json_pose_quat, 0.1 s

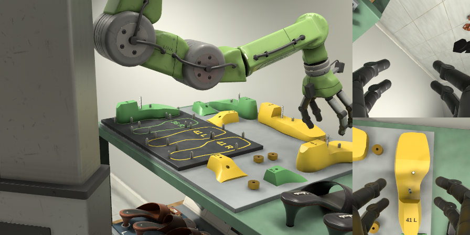R 375 -570 118, 21 -28 -94, -66 -75 8, 75, tips 18 -46 146, 18 46 146, -18 45 147, -18 -46 147. L 595 270 153, 53 7 -85, -17 99 -2, 65, tips 18 41 147, 18 -41 146, -18 -41 146, -18 41 146. Base. Camera -793 -427 474, 93 21 -29, 22 -98 0
{"right": {"position": [0.375, -0.570, 0.118], "rotation": [0.099, 0.924, -0.340, 0.148], "gripper": 0.075, "thumb": [0.018, -0.046, 0.146], "index": [0.018, 0.046, 0.146], "middle": [-0.018, 0.045, 0.147], "ring": [-0.018, -0.046, 0.147]}, "left": {"position": [0.595, 0.270, 0.153], "rotation": [0.277, -0.082, 0.957, 0.015], "gripper": 0.065, "thumb": [0.018, 0.041, 0.147], "index": [0.018, -0.041, 0.146], "middle": [-0.018, -0.041, 0.146], "ring": [-0.018, 0.041, 0.146]}, "base": [0.000, 0.000, 0.000]}

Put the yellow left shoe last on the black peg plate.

{"right": {"position": [0.375, -0.570, 0.104], "middle": [-0.018, 0.046, 0.147], "ring": [-0.018, -0.046, 0.146]}, "left": {"position": [0.595, 0.269, 0.153], "gripper": 0.066}}
